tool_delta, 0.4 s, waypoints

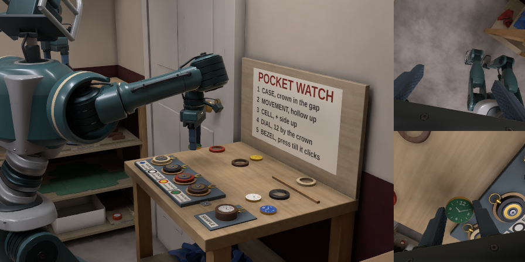R -11 490 1486, 0 100 1, -27 1 -96, 43. L -498 275 1682, 0 100 0, 70 0 -72, 110. Base. Camera 564, 0 29 96, 100 1 0

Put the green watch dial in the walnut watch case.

R537598491499500433489 L500500500
